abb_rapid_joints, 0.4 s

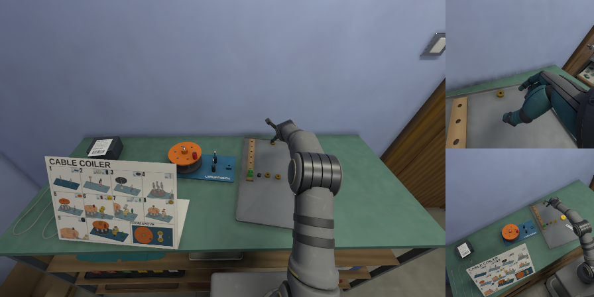R joints 9 45 0 71 -29 21 80, 700 -116 116, 41 26 -87, 55 -83 1, 38, tips 13 5 104, 13 74 105, 5 37 62. Torso joints 517. Base. Camera 23 157 676, 74 -1 -68, -2 -100 0
MoveAbsJ [9.4,45.1,-0.3,70.9,-29.0,21.4,80.0], vmax, fine, tool0;
g_MoveTo 38.1;
Set_thumb [12.6,4.6,104.1];
Set_index [12.8,73.8,105.2];
Set_middle [5.0,36.7,62.0];
Set_torso [517.1];
Set_base [0.0,0.0,0.0];

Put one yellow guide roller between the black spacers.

MoveAbsJ [16.8,57.2,-3.5,57.1,-25.0,21.2,81.9], vmax, fine, tool0;
g_MoveTo 38.2;
Set_thumb [12.6,4.7,104.1];
Set_index [12.9,74.0,105.2];
Set_middle [5.0,36.8,61.3];
Set_base [0.2,0.1,0.0];
